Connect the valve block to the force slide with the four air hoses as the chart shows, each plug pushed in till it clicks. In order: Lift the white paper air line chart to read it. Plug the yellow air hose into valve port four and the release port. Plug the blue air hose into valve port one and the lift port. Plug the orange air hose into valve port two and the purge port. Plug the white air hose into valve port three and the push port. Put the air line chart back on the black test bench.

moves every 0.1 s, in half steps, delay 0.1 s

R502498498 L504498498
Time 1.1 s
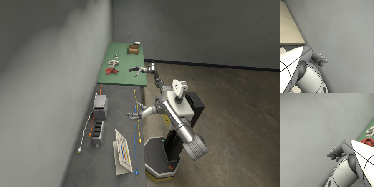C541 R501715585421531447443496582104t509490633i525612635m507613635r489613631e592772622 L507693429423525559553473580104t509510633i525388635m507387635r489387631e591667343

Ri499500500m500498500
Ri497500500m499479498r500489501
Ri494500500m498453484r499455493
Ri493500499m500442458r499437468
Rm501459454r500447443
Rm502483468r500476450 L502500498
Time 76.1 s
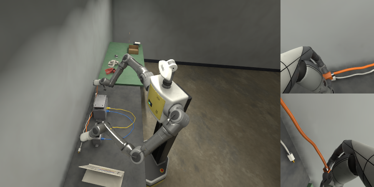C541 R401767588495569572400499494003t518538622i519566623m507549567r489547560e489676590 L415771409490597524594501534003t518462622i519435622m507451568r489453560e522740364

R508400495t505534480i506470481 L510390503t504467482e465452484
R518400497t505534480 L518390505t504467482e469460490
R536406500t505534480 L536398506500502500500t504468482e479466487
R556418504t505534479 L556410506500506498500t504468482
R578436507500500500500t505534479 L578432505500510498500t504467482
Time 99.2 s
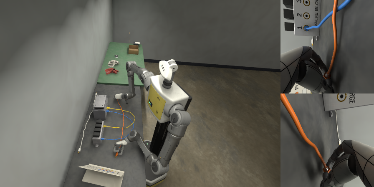C541 R461806576491569572401500487002t518539622i519566624m507548568r489546560e497698591 L481810397482569430597500475002t518461622i519434623m507453576r489457567e562758355

Rt507516493 Lt504467482m500500497r500499497
Rt507516493 Lt504467482m500500497r500499497
R502496500t507516493 L504500498t504467482m500500497r500499497
R502488500t507516493 L504490498t504467482m500500497r500499497
R502476498500498500500t507516493 L502476500t504467482m500500497
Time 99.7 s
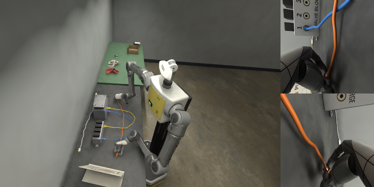C541 R461806576491569572401500487002t518539622i519566624m507548568r489546560e497698591 L481810397482569430597500475002t518461622i519434623m507453571r489455562e562758355

R502466496498492500500t507516493 L500460502500508500500t503471485i506527483m500499497r500499498
R503458492498482500500t507516493 L497448508498516498500t503476489i505523488m500499497r500499498e482480475
R501454486496470500500t507516493 L493444512496524494500t502482492i504518491e472472468
R499454478494460502500t507518492i502484493 L485444517497532492500t501483493i503517493m500499499r500498499e466468466
R496460474494456502500t507521490i503481491 L481452521497538492500t502479491i503520490r500499500e462464466
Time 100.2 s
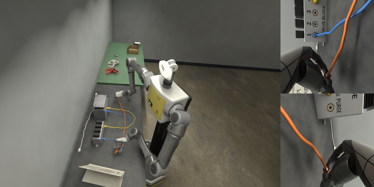C541 R460796574479571568404500470002t518539622i519566624m507548568r489546560e497687593 L479798399475569432592496462002t518461622i522434623m507452567r489454559e559754350

R496468472494454500500t507525487i504478488 L478460527496538494500t503476489i501523487e460464469
R494476470492454499500t508528485i506475486 L474470528497538492500t503472486i505525485m500500501
R494484468492454499500t508531483i506472483 L472480530497538492500t504469483i506528482r500500501
R492490463492454499500t508533480i506469480 L472488534497540492500t505467481i507531479
R491494459492454499500t508534480i507470480 L471492538497540492500t504467481
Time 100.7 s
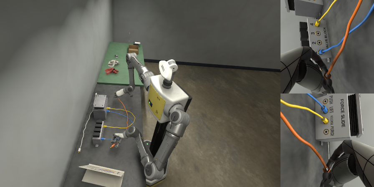C541 R457790564454574549425497434002t518539622i518566623m507548568r489546560e496675594 L471790407457568441572488432002t518461622i519434623m507451567r489453560e549745342

R491496457492454499500t508533480 L469496540497538492500t504467481
R491498453492454499500t508533480 L469498544497538492500t504467481e442458496
R491498449492454499500 L471498548497540492500t504467481
R491498447492454499500 L471498548497540490500t504467481
R492500443492452499500 L475498552499538490500t504467481
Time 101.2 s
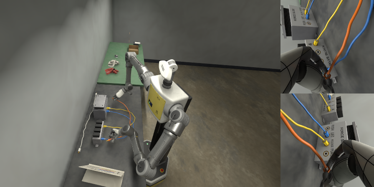C541 R454789551438576521459492409002t518539622i518566623m507548568r489546560e494671593 L462789420443570457542479412003t518461622i519434623m507451567r489453560e535735341

R492500441494454500500 L476496555499538490500t504467481
R493498445494460500500 L483496551499534492500t504467481i507531479
R495498452494466500500 L485496543498528494500t504467481
R498498464496474498500 L492498532498520496500t504467481
R500498474498484498500 L497498522500514496500t504467481
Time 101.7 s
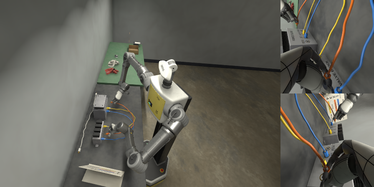C541 R452790536435576493495487401002t518539622i518566623m507548568r489546560e490672591 L456789434437573473512474404002t518461622i519434623m507451567r489453560e520724345

R501498486498492500500 L499498512t504469483i506529481
Rt508529483i506473484m500501499r500501499 Lt504472485i506527484
Rt507524487i504478488m500501498r500501498 Lt502477489i504522488m500500499r500500499
Rt507519490i503483492r500501498 Lt502482492i503517492m500500498r500499498
Rt506516493i502486494 Lt502484493i503515493m500500499r500500499
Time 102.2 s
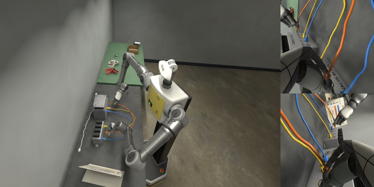C541 R452790534436576489500486401002t518539622i520566624m507549566r489547559e489672590 L455789437437574476507474404003t518461622i519434623m507451566r489453559e517722346

Rt506516493i501485494m500500501r500500501 Lt502484493
Rt506516492i502486494 Lt502484493m500500501r500501501
R502500498t506516493 L502500500500502502500t502484493
R502506498t506516493 L502506500500502506500t502484493m500500501
R500514500502500502500t506516493e490518495 L500518500499504510500t502484493
